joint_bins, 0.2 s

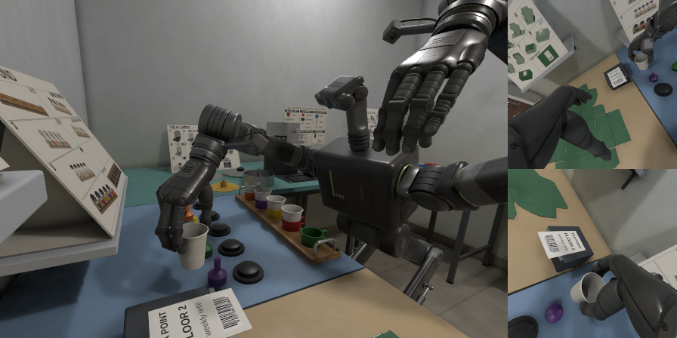R joints 129 0 -93 48 90 -65 25, 728 67 115, 0 0 -100, 90 43 0, 46, tips 15 14 124, 24 75 125, 6 75 126, -10 41 62, -22 40 55. L joints 154 56 -80 94 94 -103 39, 516 301 303, 0 -1 -100, -100 0 0, 96, tips 15 12 123, 21 -106 124, 4 -106 125, -13 -107 122, -28 -104 102. Torso joints 72. Base. Camera 861 443 327, -56 -80 -21, -82 57 3

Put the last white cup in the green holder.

128 152 139 175 141 130 102 83 128 128 128 128 128 128 128 128 128 128 128 128 128 128 128 128 128 128 128 128 128 128 255 128 128 128 128 128 128 128 128 128 128 128 128 128 128 128 128 128 128 128
